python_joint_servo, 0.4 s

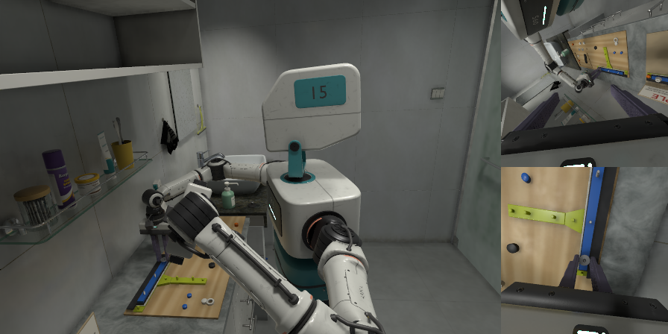R joints 88 41 -94 78 -91 85 -38, 549 -267 51, 0 0 -100, 97 -25 0, 27. L joints 107 76 -70 110 144 -72 28, 382 168 425, 16 -86 -48, 38 51 -77, 128. Torso joints 376. Base. Camera 296 804 765, -11 -94 -33, -99 13 -7
right.servo_j([1.527, 0.714, -1.633, 1.356, -1.588, 1.475, -0.671])
right.gripper.move(0.027)
left.servo_j([1.866, 1.321, -1.215, 1.916, 2.516, -1.254, 0.489])
left.gripper.move(0.128)
torso.move(0.376)
base.move(0.000, 0.000, 0.000)

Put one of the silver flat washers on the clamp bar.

right.servo_j([1.513, 0.712, -1.637, 1.352, -1.596, 1.460, -0.671])
right.gripper.move(0.019)
